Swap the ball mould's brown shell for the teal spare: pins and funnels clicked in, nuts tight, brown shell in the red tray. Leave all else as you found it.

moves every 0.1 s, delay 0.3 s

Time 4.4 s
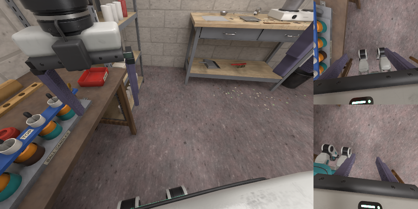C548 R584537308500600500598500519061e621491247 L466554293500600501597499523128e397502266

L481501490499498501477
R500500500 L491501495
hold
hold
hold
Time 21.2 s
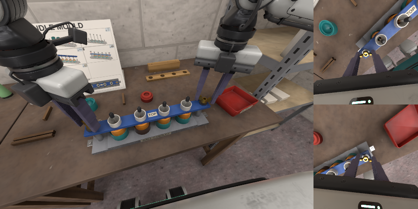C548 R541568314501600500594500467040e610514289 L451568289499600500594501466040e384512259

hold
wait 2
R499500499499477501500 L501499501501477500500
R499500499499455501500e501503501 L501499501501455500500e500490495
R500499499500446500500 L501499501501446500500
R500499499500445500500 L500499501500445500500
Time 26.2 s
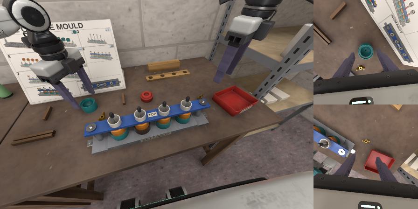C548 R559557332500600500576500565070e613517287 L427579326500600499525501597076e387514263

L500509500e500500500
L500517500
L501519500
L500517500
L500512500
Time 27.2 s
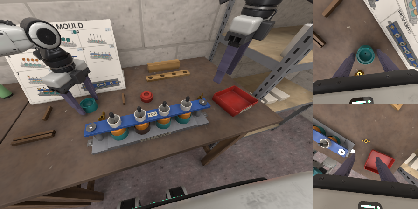C548 R559557332500600500576500565070e612517287 L427588326500600500525500597076e386517264

hold
hold
L500500500500500500460
L500500500500500500490
L500500500500500500490
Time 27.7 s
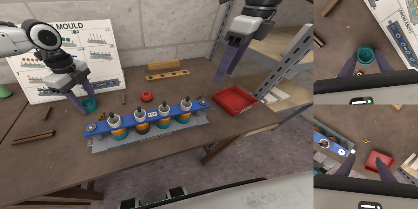C548 R559557332500600500576500565070e612517287 L427589326500600500525500597058e386518264

L500500500500500500490
hold
L500498500
L502489500
L506478500
L517471498
L531470497e515482507
L543477496e521483512
L551486495e525487516
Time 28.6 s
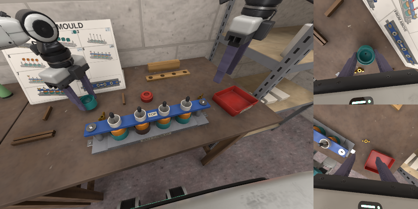C548 R559557332500600500576500565070e613517287 L429583326500600500525500597057e387516264

L554496494e527492518
L555504494e528497518
L551515495e528502518
L544523496
L530526497
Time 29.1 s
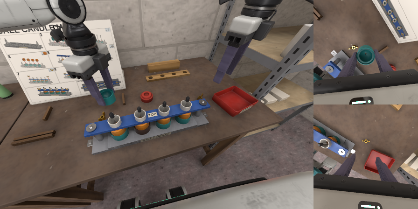C548 R559557332500600500576500565070e612517287 L454575323499600500525500597057e399508271

L515524498
L505518500
L502511500500500499513
L500506500
L499503500
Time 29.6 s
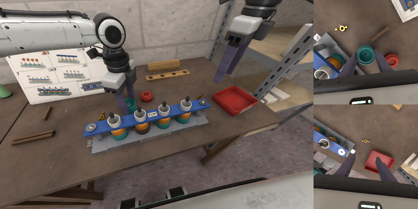C548 R559557332500600500576500565070e612517287 L471586321499600500525501597057e410512279

L500502500
L500501500
hold
hold
hold
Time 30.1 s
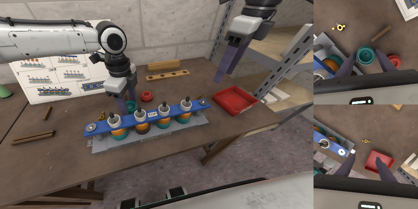C548 R559557332500600500576500565070e613517287 L472589322500600500525500597070e410514279

hold
L500490500
L500478500500500500488
L500464500500498500500e503480494
L502455498500495500500
L508452494500491501500
L515455488500487501500
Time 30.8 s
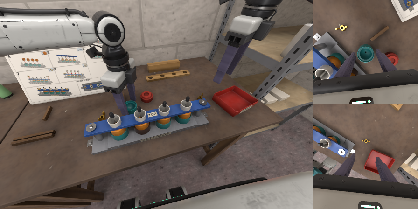C548 R559557332500600500576500565070e613517287 L472583322500600500524500597070e410512279

L522460482500486500500
L529468476500486500500
L532481473500486500500
L533494473500487500500e519485497
L529509476499488500500e517491499
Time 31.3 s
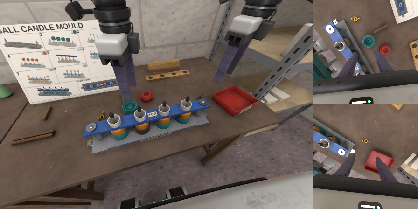C548 R559557332500600500576500565070e613517287 L481557314500600500501500600058e417497275

L524521481499489500500e514495501
L516532487500490499500e515484492
L509537493500491499500e519473484
L503531498500494499500e515481488
L500522500e507494497
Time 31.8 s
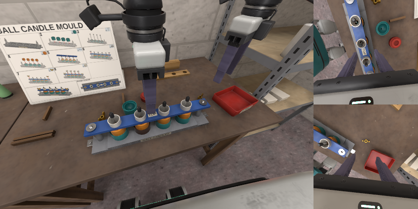C548 R559557332500600500576500565070e612517287 L495562303499600500480500598058e425492274

L499514500e502500501
L500509500500500500500e502501501
L500505500
L500503500
hold
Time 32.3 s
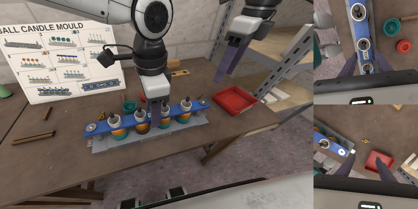C548 R559557332500600500576500565070e613517287 L496575302500600500473500596058e431485270

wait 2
L500500500500500500460
L500500500500500500460
L500500500500500500460
L500500500500500500460
L500500500500500500490
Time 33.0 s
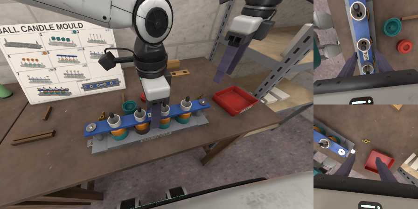C548 R559557332500600500576500565070e612517287 L496576301500600500473500596058e432485270

L500500500500500500490
L500497500500500500490
L500492500
L500483500
L500475500
L500469500
L500469501
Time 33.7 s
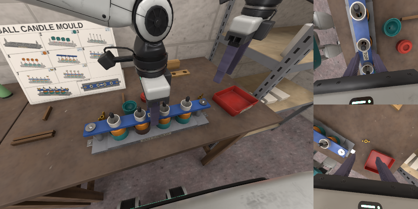C548 R559557332500600500576500565070e612517287 L496575301500600500473500596040e432485270

L499473501
L497480501e499493493
L491485503
L483489506
L475493509
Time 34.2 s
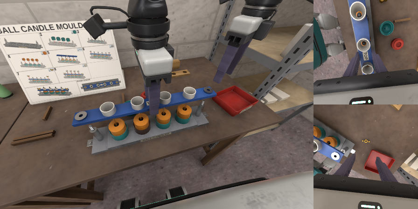C548 R559557332500600500576500565070e612517287 L496561302500600500473500596040e430482267

L470496510
R495498498 L469499511
R487495494500499500500 L469501511
R475491488500497500500e489490506 L468502511e481504496
R464488483500495500500e483486510 L469503511e482504495
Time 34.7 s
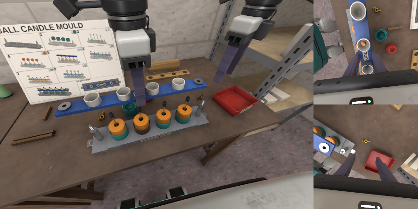C548 R559557332500600500576500565070e612517288 L484556306500600500473500596040e420482264

R458487480500494500500e478485513 L469504511e482505496
R455488479500495500500e475485514 L469506511e482507497
R454490479500495500500e472486514 L469506510e483508497
R453492478499494501500e469486513 L469507510e484508496
R453493478499494501500 L470507511e485508497
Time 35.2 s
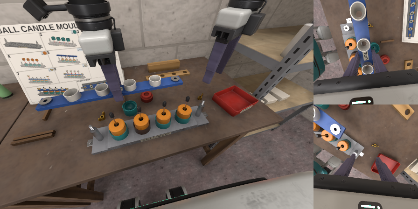C548 R544552325500600501572499570070e605512292 L468558312500600500473500596040e412484263

R453496478500495501500 L471508511e486508498
R453500478500495500500 L470509511e486509498
R453503478500494500500 L470510510e487509497
R454509479500494501500 L471511510e488509498
R456516479500495501500 L472512510e488510499
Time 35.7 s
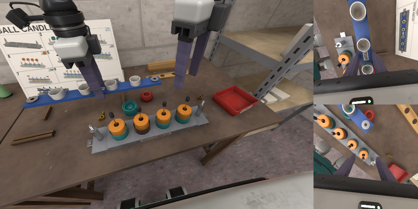C548 R518548314500600501564499577070e588503299 L452563317500600500473500596040e403489261

R461525482499495501500 L472513510e489510499
R467534485499494501500 L472515509e490511499
R476540489500494501500 L474516509e491511500
R486543493500495501500 L477519508e492511501
R493538496500496501500 L482521507e494511502
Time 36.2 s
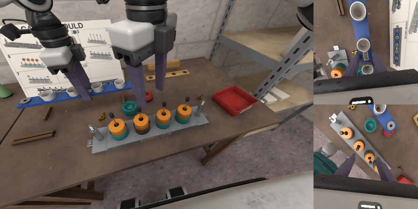C548 R494555302501600500556499583070e567501304 L435570323500600500473500596040e396495260

R498529499 L489522505e496510503
R500519500 L494521502e497509503
R501511500 L498520500e498508503
R501507500500500500460 L500516500
R500504500500500500460 L501511499
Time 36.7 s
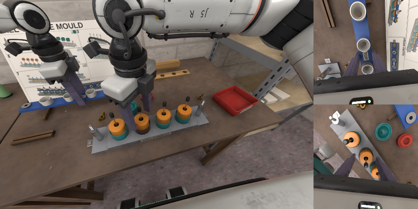C548 R486575299500600500549500587070e561510307 L424582327500600500473500596040e392501261

R500502500500500500460 L500508500500500500518e497507501
L500504500
R500500500500500500460 L500501500
R500500500500500500490
R500500500500500500490
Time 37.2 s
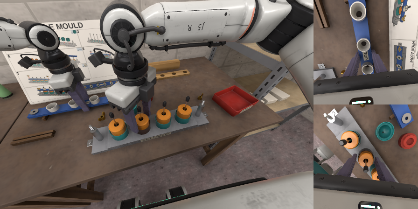C548 R486579299500600500549500587052e561512308 L424590327500600500473500596040e390505263

R500500500500500500490
hold
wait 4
R500488500
R500474500 L500499500
R500460500 L500490500
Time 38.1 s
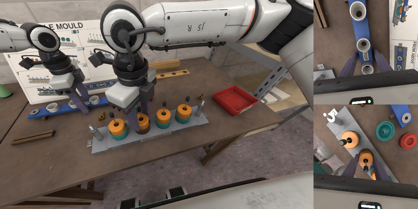C548 R486579299500600500549500587047e561512308 L424591327500600500473500596058e390506263

R500451500 L501478500500500500478
R501455500 L503466498
R503465502500501500500 L508460496
R511478511500502500500 L518459492e508480494
R522488520500502500500 L528461488e512478495
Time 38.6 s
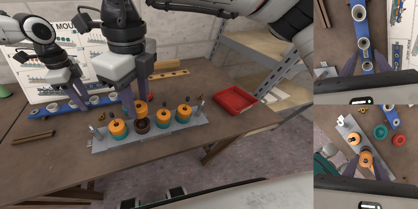C548 R486560299500600500549500587047e561505306 L424584327500600500473500596058e390504262

R532499529500503500500e530505499 L535465485e513479496
R538508535500504500500e535510500 L539470482e514481498
R540515537500505500500e536514500 L542474481e516482499
R540519536500505499500 L543477481e518483500
R539523535501504499500 L544481480e520485501
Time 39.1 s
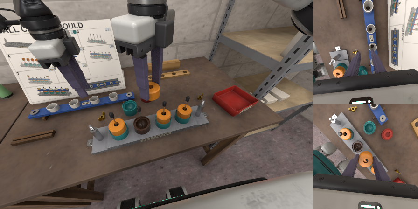C548 R497553309499600500553500585047e568502304 L437563321500600500473500596036e395494259

R537525535501504500500 L545485480e521486501
R535529533501504500500 L546489479e523486502
R533533531501504499500 L547492479
R529538527501505499500 L547499479
R524540522500504500500 L545506480
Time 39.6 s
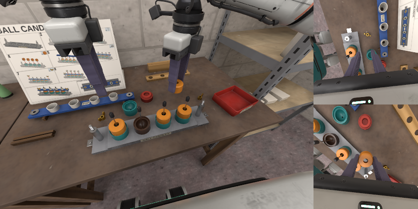C548 R519565328499600500560501580047e586512303 L461553310499600500473500596036e406485259

R516536515500503500500 L536515484
R508528508501503500500 L526522489
R503519503 L514524494e508502505
R501511500500500500529 L505521497
R500506500500500500500 L501515499
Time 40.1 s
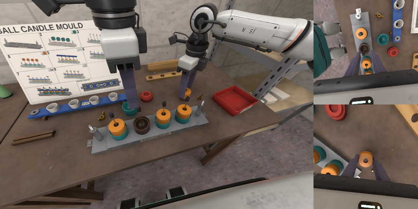C548 R531585340500600500565500576047e595523302 L484556300499600500473500596036e419480262

R499503500 L500510500500500499464
L500505501
L499503500
R500501500
L500500500
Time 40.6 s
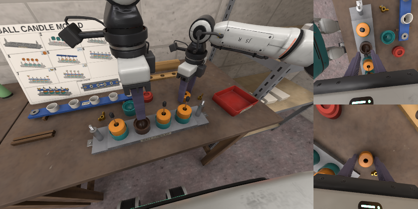C548 R532589340500600500566500575071e596526301 L487565299500600500473500596036e422482265

R500500500
hold
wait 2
L500494500
R500498500 L500485500
R500488499500499500500 L500469500
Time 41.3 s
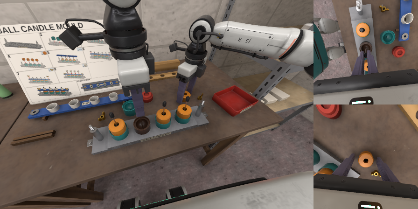C548 R532590340500600500566500575076e596526302 L486565299500600500473500596010e421482265

R498475498500498500500 L499459500
R494462494500498500500e495481499 L493460500
R489453490500497500500e492476499 L484465500
R482452483500496500500 L470472499
R475456477500496500500 L458479500e472498482
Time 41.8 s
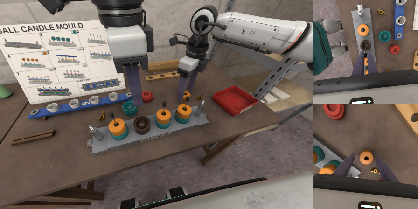C548 R531582340500600500565500576076e596524301 L486551299500600500473500596010e421480262

R469465472500497499500 L450488500e467502481
R464473468499497500500 L447494500e465507482
R461483465499496500500 L446500500e464511483
R460492463500496500500 L446503500e466513482
R459502462500497500500 L446505499
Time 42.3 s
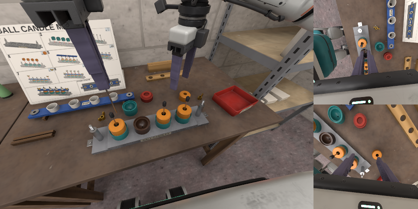C548 R518559328500600501560499580076e588511302 L466539299501600500473500596010e409478254

R460512463499497500500 L446506499
R463523466499496501500 L448508500
R467532470499496501500e473506506 L452509501
R475541478499497501500e478511506 L463508500
R483546485500497501500 L475506500
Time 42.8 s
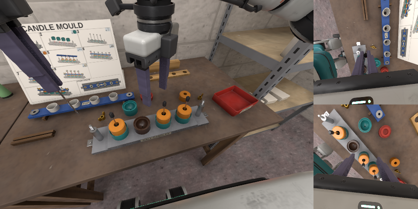C548 R496559308501600501554499584076e572506305 L436542299501600500473500596010e390486243

R492541492500497501500 L488503500
R498531497
R500520500
R500512501500500500460
R500506501500500500460
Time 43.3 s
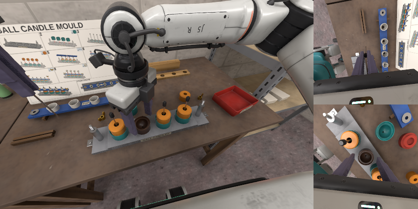C548 R486581299500600500549500587076e561513308 L421545299500600500473501596010e381493238

R500503500500500500460
hold
R500501500500500500460
R500501500500500500490
R500501500500500500490
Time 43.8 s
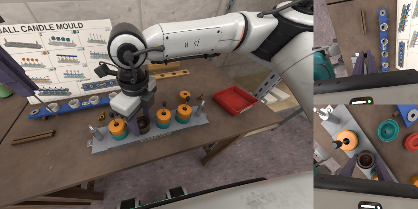C548 R486586299500600500549500587056e561516309 L422545299500600500473500596010e381493238

R500501500500500500490
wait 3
R500490500
R500477500
R500461500
R501451501e501475492
R504448502500503500500e503473490
R510450503500506500500e507476490
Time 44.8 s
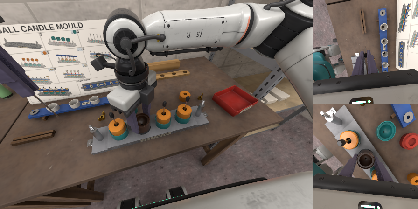C548 R486579299500600500549500587056e561514309 L422545299500600500473500596010e381493238

R521458507500508500500e517482491
R532467511500508500500
R542478515500508500500
R548488517500508499500
R550497518499508499500e543507491
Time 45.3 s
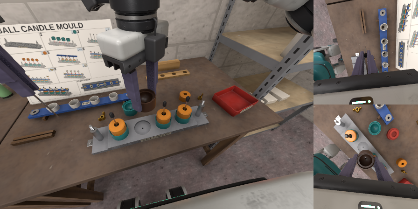C548 R493554301499600501557500582056e565502304 L422545299500600500473500596010e381493238

R550503518499509499500e543510489
R551507518500509499500e542513487
R550511518500508499500e541515485
R550513517500508499500
R549514517500509499500
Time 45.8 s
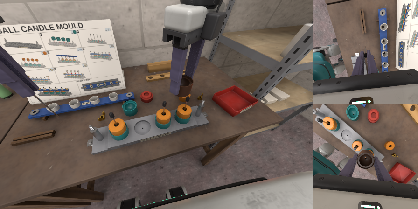C548 R519550310499600500569501572056e588504299 L422545299500600500473500596010e381493238

R549516517501509499500
R548517517501508499500
R548518517500508500500
R548520517500509500500
R547521517500509499500e521513479
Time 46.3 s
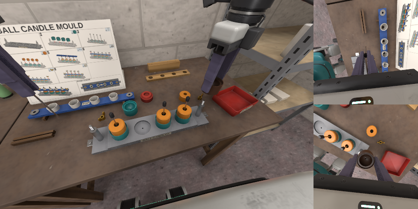C548 R547558320500600500580500560056e609514290 L422545299500600500473500596010e381493238

R546521517500508499500
R544522516501508499500
R541523515501508499500
R532518511501506499500
R520513507500504500500
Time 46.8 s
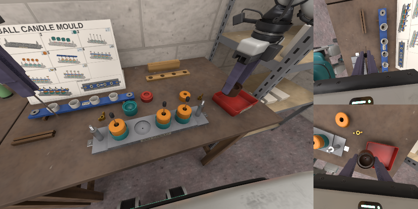C548 R572569329500600500588501547056e622523278 L422545299500600500473500596010e381493238

R509507504
hold
hold
hold
hold
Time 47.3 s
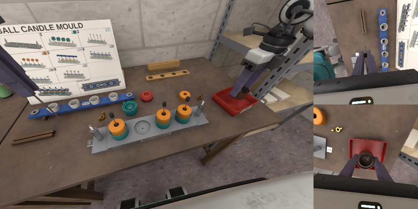C548 R585577333500600500592500539056e626528273 L422545299500600500473500596010e381493238

R500509500
R500519500
R500522500
R500518500
R500513499
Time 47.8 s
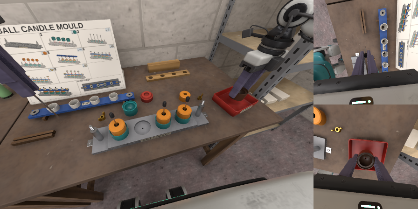C548 R585580333500600500592500539056e626528273 L422545299500600500473500596010e381493238

R500509500501501500518
R500505500
R500503500500500500500
hold
hold
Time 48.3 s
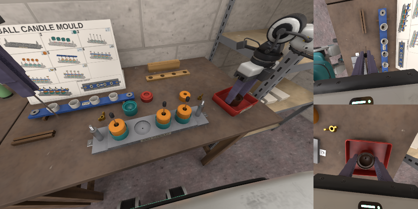C548 R585588333500600501592500539056e627530272 L422545299500600500473500596010e381493238

hold
hold
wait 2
R500488500
R499477500
R495470500500498500500
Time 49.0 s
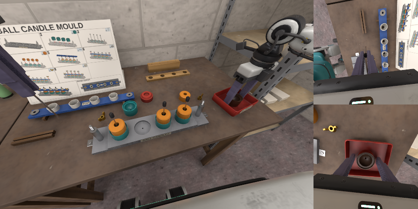C548 R585588333500600500592500539074e627531272 L422545299500600500473500596010e381493238

R489470499500497500500e494488508
R474474497500495500500
R459479495500493500500
R450486495499492500500
R447492495499493500500
